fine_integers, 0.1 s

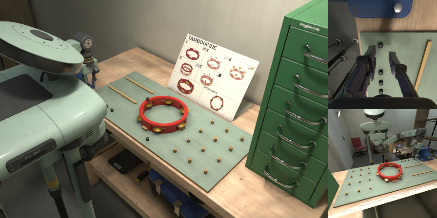R 498 387 75, 1 0 -100, 100 1 1, 26. Base. Camera -160 -754 929, 57 55 -62, 70 -71 1
49843,38739,7492,22089,22256,47,2586,0,0,0

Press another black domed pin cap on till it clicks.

49495,39378,5392,22111,22275,85,2586,-4,4,0
